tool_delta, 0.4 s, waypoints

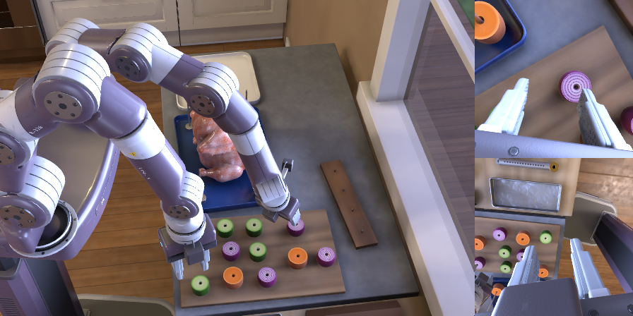R -89 1061 640, 1 100 0, -92 1 -39, 40. L 117 1315 946, 21 92 32, 83 1 -55, 59. Base. Camera 2195, 0 76 65, 100 0 0

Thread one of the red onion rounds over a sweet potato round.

R499499500499499500500 L504533510496499507500 B500501500
